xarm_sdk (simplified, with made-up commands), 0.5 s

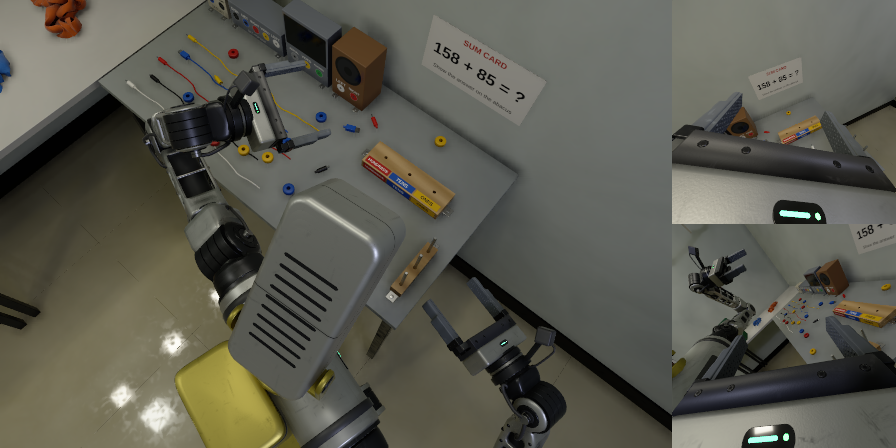R 331 -62 320, 4 100 -7, 90 -7 -44, 110. L 294 321 468, 95 -7 -29, -19 -90 -39, 110. Base. Camera 45 -113 1092, 23 33 -92, 83 -56 1
right.set_servo_cartesian([330.8, -62.5, 320.1, -99.0, -63.7, 5.6])
right.set_gripper_position(850)
left.set_servo_cartesian([294.5, 321.1, 468.0, -127.0, -61.1, -61.1])
left.set_gripper_position(850)
base.move(0.0, 0.0, 0.0)

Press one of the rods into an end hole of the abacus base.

right.set_servo_cartesian([330.6, -62.4, 320.2, -99.1, -63.7, 5.6])
left.set_servo_cartesian([304.2, 311.8, 455.2, -131.9, -59.9, -61.0])
left.set_gripper_position(582)
